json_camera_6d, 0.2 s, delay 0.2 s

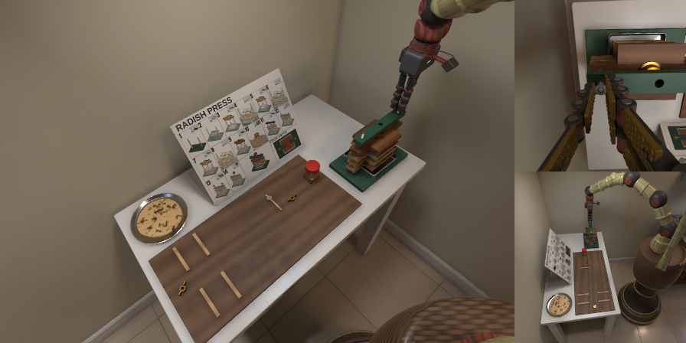R 445 -211 871, 8 62 78, -77 53 -34, 13. Camera 801, -8 -62 -78
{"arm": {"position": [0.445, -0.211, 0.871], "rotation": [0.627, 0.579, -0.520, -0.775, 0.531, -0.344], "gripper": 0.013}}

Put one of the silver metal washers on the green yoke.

{"arm": {"position": [0.446, -0.205, 0.879], "rotation": [0.628, 0.580, -0.520, -0.775, 0.531, -0.343], "gripper": 0.011}}
